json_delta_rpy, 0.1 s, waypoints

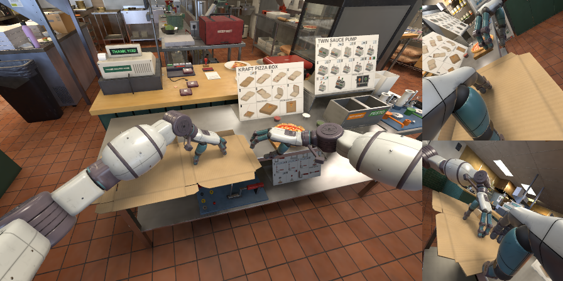R 660 -332 73, 28 45 -85, 50 69 53, 56, tips 21 20 153, 30 96 154, 6 96 154. L 715 -120 20, 2 -3 -100, -26 96 -3, 119, tips 21 14 151, 30 -130 153, 6 -131 154. Base. Head -11 42. Camera 181 -16 613, 73 -15 -67, -20 -98 0

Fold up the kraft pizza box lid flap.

{"right": {"position": {"x": -9.8, "y": 2.0, "z": -50.0}, "rotation": {"roll": 2.6, "pitch": -2.9, "yaw": 2.1}, "thumb": {"thumb_x": 0.1, "thumb_y": -0.2, "thumb_z": 0.0}, "middle": {"middle_x": 0.0, "middle_y": 0.0, "middle_z": -0.2}}, "left": {"position": {"x": 0.0, "y": 3.9, "z": -17.7}, "rotation": {"roll": 2.1, "pitch": 1.5, "yaw": 0.3}, "grip": 0.91, "thumb": {"thumb_x": -1.6, "thumb_y": -5.5, "thumb_z": 1.1}, "index": {"index_x": 0.2, "index_y": 0.7, "index_z": 0.3}, "middle": {"middle_x": -0.8, "middle_y": 12.0, "middle_z": 2.0}}, "base": {"forward": -0.1, "left": 0.2, "turn_left": 0.0}, "head": {"pan": 0.2, "tilt": 0.0}}
